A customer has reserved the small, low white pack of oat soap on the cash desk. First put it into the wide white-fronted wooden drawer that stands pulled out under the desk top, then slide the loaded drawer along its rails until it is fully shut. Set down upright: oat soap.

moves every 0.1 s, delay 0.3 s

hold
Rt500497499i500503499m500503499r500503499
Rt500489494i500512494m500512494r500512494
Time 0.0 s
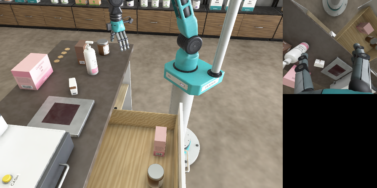C540 R469616486500600500561500421106t500436622i519562623m500562623r481562623

Rt500479485i500522486m500522486r500522486
Rt500475480i500526481m500526481r500526481
Rt500479481i500520483m500520483r500520483
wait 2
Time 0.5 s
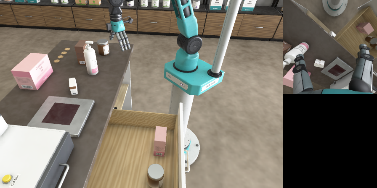C540 R469616486500600500561500421106t500424615i519578615m500578615r481578615

hold
R499500500t500499499
R495503499500501501500t500503503i500499501m500499501r500499501
R488506497499502502500t500507506i500495504m500495504r500495504
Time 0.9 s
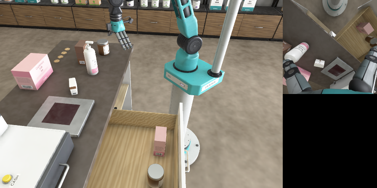C540 R469616486500600500561500421106t500407599i519591604m500591604r481591604

R477512495498504503500t500509508i500492506m500492506r500492506
R466517493498505504500t500510509i500492505m500492505r500492505
R458521491497507505500t500511509
R454523490497508506500t500510508
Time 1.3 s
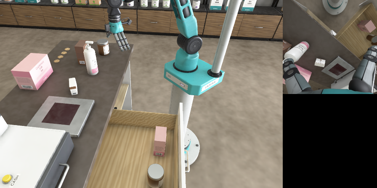C540 R466617485498600499560501420106t500412604i519587608m500587608r481587608

R452524490497508507500t500503502i500497501m500497501r500497501
R452524489497507507500t500503502i500497502m500497502r500497502
R453524489496508507500t500502502i500495504m500495504r500495504
R453524489496508507500t500501501i500499501m500499501r500499501
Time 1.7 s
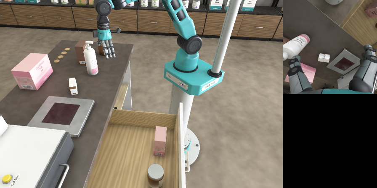C540 R448626481491599496551501414106t500422613i519580612m500580612r481580612

R453523489497508507500t500510506i500494503m500494503r500494503
R453523490497508507500t500501501i500498502m500498502r500498502
R456522490497507506500t500506504i500496503m500496503r500496503
R460520492497506506500t500497498i500501500m500501500r500501500
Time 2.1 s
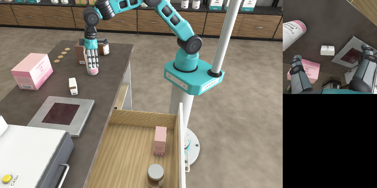C540 R428636477481598493541501409106t500424614i519576615m500576615r481576615

R471515494498505504500i500500499m500500499r500500499
R482509496499503503500t500497498i500501499m500501499r500501499
R492504498
R497501499
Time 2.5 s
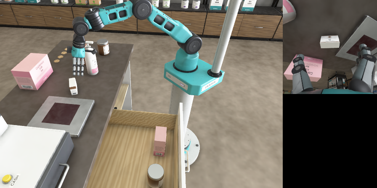C540 R411645472473596491532500405106t500428617i519573617m500573617r481573617

hold
hold
R500505500t500501501i500498501m500498501r500498501
R498511499t500502502i500499501m500499501r500499501
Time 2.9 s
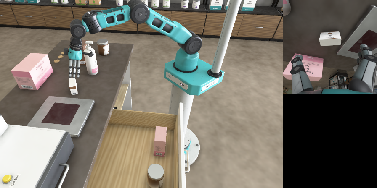C540 R408646472471595491530500405106t500425615i519574616m500574616r481574616

R496522498t500507504i500496502m500496502r500496502
R494530498t500502501i500501500m500501500r500501500
R493535498i500499501m500499501r500499501
R492535497
R493531497t500498499
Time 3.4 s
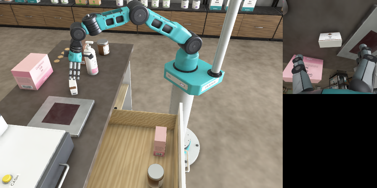C540 R407651471471595491530500405106t500427617i519572617m500572617r481572617

R493526498
R494519499
R496514499
R498507499
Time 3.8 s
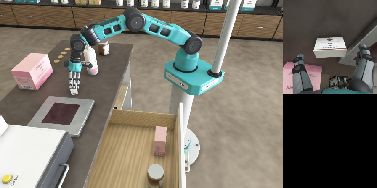C540 R404665470471595491530500405106t500428617i519572618m500572618r481572618

hold
hold
hold
Rt500505503i500495503m500495503r500495503
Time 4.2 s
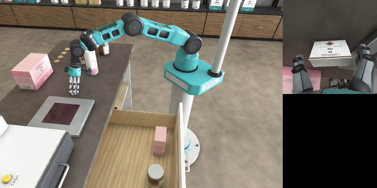C540 R402671470471595491530500405106t500427616i519571618m500571618r481571618

R500501500t500509505i500492505m500492505r500492505
Rt500512505i500489504m500489504r500489504
Rt500512504i500488503m500488503r500488503
Rt500509502i500488501m500488501r500488501
Rt500505500i500490500m500490500r500490500
Ri500490500m500490500r500490500
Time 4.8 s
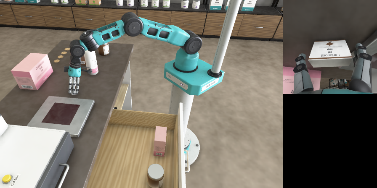C540 R402671470471595491530500405106t500434620i519565622m500565622r481565622

Rt500504500i500490500m500490500r500490500
Rt500507500i500489500m500489500r500489500
Rt500510500i500495500m500495500r500496500
Rt500503500i500501500m500501500r500495500
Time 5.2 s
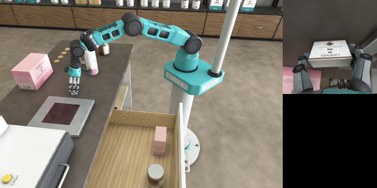C540 R402671470471595491530500405093t500442622i519550623m500550623r481550623

Rt500502501i500498500m500498500r500498500
Rt500508502i500493500m500493500r500494500
R500499500t500517502i500489500m500489500r500491500
R500494500t500518502
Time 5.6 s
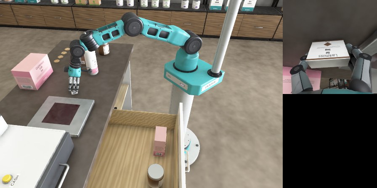C540 R402671470471595491530500405083t500447622i519545623m500545623r481543623

R500487500t500519501i500486500m500486500r500488500
R500476500
R500469500m500485500
R500471500
R500480500
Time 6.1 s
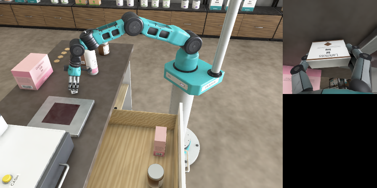C540 R402669470471595491530500405081t500449622i519544623m500544623r481542623

R500490500
hold
hold
R505500496
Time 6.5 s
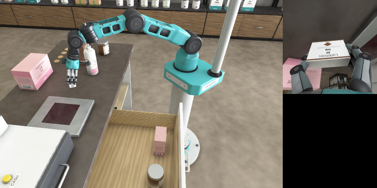C540 R402658470471595491530500405080t500448622i519543623m500544623r481541623

R511500490
R521499480499501500500
R530499473499502500500
R537498467500503500500
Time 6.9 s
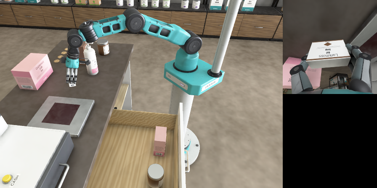C540 R403658469471595491530500405080t500448622i519543623m500544623r481541623

R540498464500504500500
R542498462500503500500
R542498463500503499500
R541498463500503499500
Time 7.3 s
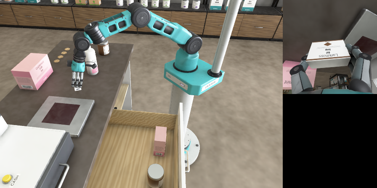C540 R414657459470595491528500404080t500448622i519543623m500544623r481541623

R541498462499503500500
R541498463499503500500
R541498463500503499500
R541498463500503499500
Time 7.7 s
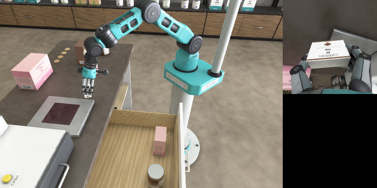C540 R431656444470595492523499403080t500448622i519543623m500544623r481541623

R542500462500503499500
R541503463500504500500
R540509463500503500500
R537518466499503500500
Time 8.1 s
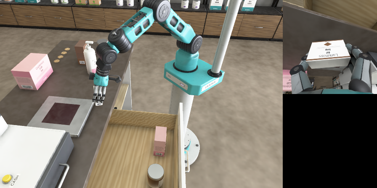C540 R449656428470595493519499402080t500448622i519543623m500544623r481541623

R533529470
R525540477500502500500
R518548484
R510552491
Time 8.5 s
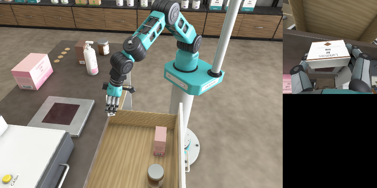C540 R466660414470595494514498401080t500448622i519543623m500544623r481541623

R505554496499500499500
R501555499
R500555500
R500555500
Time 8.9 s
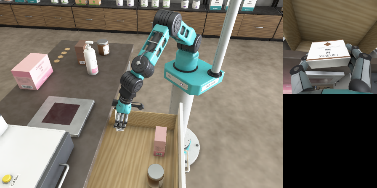C540 R474678406470595494512498401080t500448622i519543623m500544623r481541623

R500555500
R500555500
R500553500
R500546500
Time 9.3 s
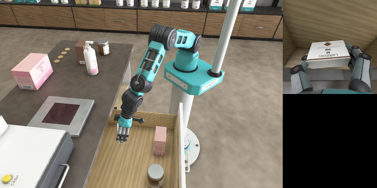C540 R474702406471595494512497401080t500448622i519543623m500544623r481541623

R500538500
R500528500
R500520500
R500514500
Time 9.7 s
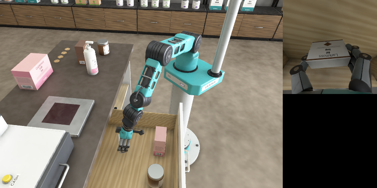C540 R474723406471595494513497401080t500448622i519543623m500544623r481541623

R500511500
R500506500
hold
hold
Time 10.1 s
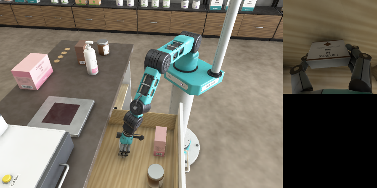C540 R474733406471595494513497401080t500448622i519543623m500544623r481541623

R500501500
R500503500
hold
hold
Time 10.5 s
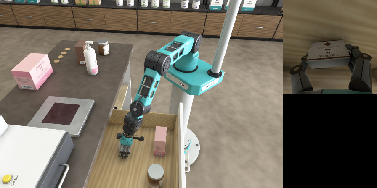C540 R474735406471595494513497401080t500448622i519543623m500544623r481541623

hold
R500501500
R500502500
hold
hold
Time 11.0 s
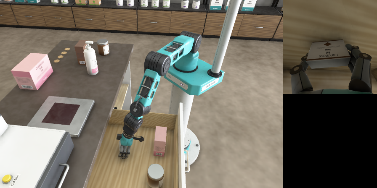C540 R474736406471595494513497401080t500448622i519543623m500544623r481541623

hold
R500501500t500509501i500493500m500493500r500495500
Rt500499500i500500501m500500501r500500501
Ri500501500m500501500r500501500
hold
Rt500500501i500501500m500501500r500501500
Ri500501500
Rt500496500i500505500m500505500r500505500
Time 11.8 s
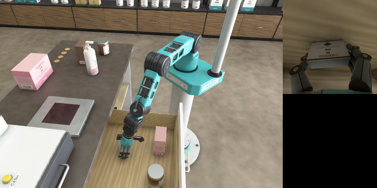C540 R474736406471595493513497401084t500446621i519545623m500545623r481542624

Rt500494500i500509500m500508500r500513500
Rt500492499i500511500m500511500r500515499
Rt500494501i500509501m500511500r500511500
Rt500494499i500510499m500510499r500511498
Rt500491496i500510497m500510497r500510497
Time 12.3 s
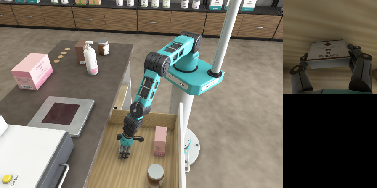C540 R474736406471595494513497401093t500442621i519550623m500550623r481548624

Rt500492495
Rt500495497
Rt500499500
hold
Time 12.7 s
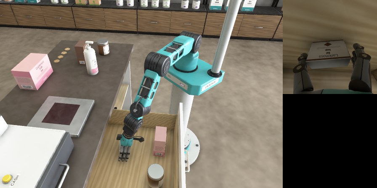C540 R474736406471595494513497401106t500435621i519563623m500563622r481564622

hold
hold
hold
hold
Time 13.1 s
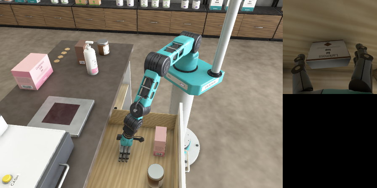C540 R474736406471595494513497401106t500430618i519567621m500567621r481567621

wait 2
R500497500
R500490500
R501479500500501501500
R503466500
R507456498500501502500
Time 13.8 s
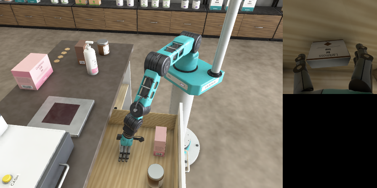C540 R474735406471595494513497401106t500431619i519567621m500567621r481567621

R511451497501502503500
R516449495501502504500
R517447496501503505500
R520448495501503505500
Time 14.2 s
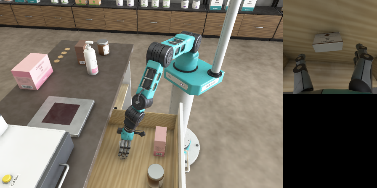C540 R476721406468595494511497401106t500431619i519567621m500567621r481567621

R524450494501504506500
R530455492501504506500
R537461491501504506500
R543470490501504506500
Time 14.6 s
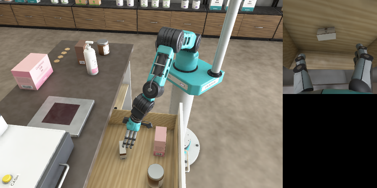C540 R484699404462592496507499400106t500431619i519567621m500567621r481567621

R549479489501504507500
R553488489501503507500
R555494488501503506500
R555499488501504505500
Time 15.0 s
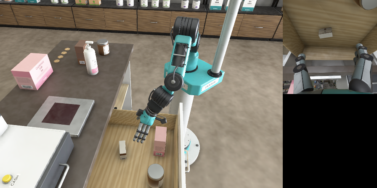C540 R500684400453588499502500400106t500431619i519567621m500567621r481567621

R555501488501504505500
R555501488501503506500
R555501488501503506500
R555500487500503506500
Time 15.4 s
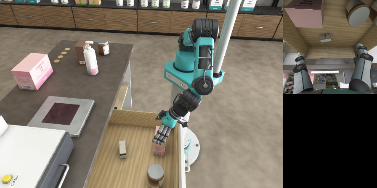C540 R522682396446584502497500400106t500431619i519567621m500567621r481567621

R554500487500503506500
R554505488501503506500
R551512488501503505500
R539525491500503504500
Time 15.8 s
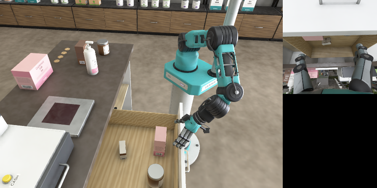C540 R545681391439579505492500400106t500431619i519567621m500567621r481567621

R520541495500502503500
R503550498
R495549500
R493540501
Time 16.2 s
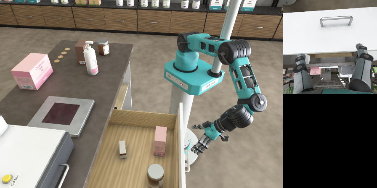C540 R564689388434575508488500401106t500431619i519567621m500567621r481567621

R494528501
R496516500
hold
hold
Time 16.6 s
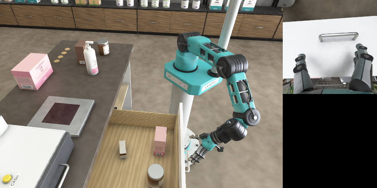C540 R562707388434574508488500401106t500431619i519567621m500567621r481567621

hold
hold
R495500501
R489500502
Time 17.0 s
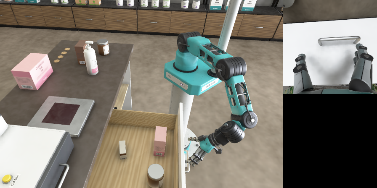C540 R562710388434574508488500401106t500431619i519567621m500567621r481567621

R482500503
R477500503
R467500505
R458500506
R451500507
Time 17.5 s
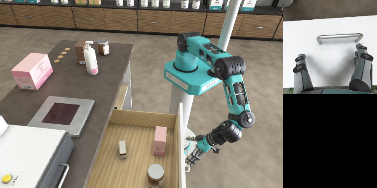C540 R558710388434575508488500401106t500431619i519567621m500567621r481567621

R448500507
R446500508
R446500508
R446500508
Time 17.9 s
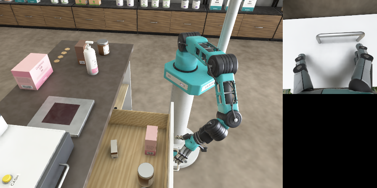C540 R542710390434574508489500401106t500431619i519567621m500567621r481568620

R447500508r500498501
R447500507
R447500507
R446500508
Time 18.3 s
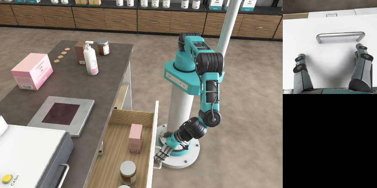C540 R520710393434574508488500401106t500431619i519567621m500567621r481569620

R447500508r500498501
R447500508
R447500507
R447500507r500497502
